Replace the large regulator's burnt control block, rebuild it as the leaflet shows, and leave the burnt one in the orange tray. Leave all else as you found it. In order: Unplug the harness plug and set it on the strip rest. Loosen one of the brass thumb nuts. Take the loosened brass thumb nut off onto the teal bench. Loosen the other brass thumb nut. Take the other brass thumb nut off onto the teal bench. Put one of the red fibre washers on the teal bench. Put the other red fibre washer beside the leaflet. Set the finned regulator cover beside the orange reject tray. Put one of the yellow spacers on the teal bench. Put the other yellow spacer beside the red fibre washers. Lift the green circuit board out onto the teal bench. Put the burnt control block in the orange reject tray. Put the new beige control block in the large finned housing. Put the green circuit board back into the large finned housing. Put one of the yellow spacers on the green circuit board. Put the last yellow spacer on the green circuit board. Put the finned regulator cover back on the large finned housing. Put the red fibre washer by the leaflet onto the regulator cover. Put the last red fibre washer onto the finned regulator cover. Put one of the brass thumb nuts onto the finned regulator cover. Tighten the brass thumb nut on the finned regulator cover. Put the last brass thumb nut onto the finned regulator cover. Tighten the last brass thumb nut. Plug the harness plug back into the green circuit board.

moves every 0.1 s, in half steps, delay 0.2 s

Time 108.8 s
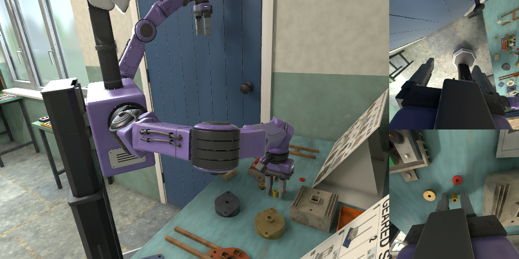C522 R554637426500600500582500443030e505558362 L508516577500600500534500406094e444506547

R500400502
R503404519e499472506
R508422538e516472525
R515454569
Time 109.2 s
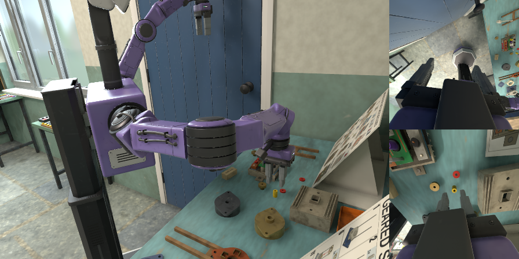C522 R554623426500600500582500443030e503555361 L508516577500600500534500406094e444506547

R522478594
R523496613
R522500617
R522500617e545488598
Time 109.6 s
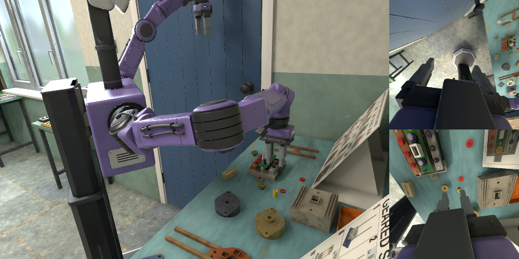C522 R557613437500600500582500443030e508548369 L508516577500600500534500406094e444506547

R523500613e539496599
R523500609e531500598
R521502598e524502591
R515508573
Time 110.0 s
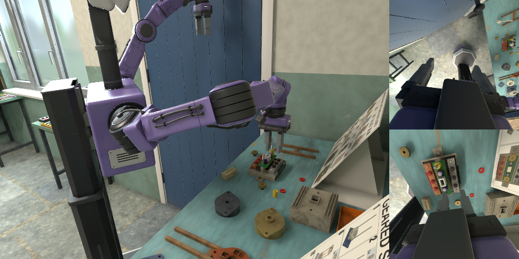C522 R561613459499600499582500443030e518545389 L508516578500600500534500406094e444506547

R507514546
R505510519
R501506506502500498500
R502500500
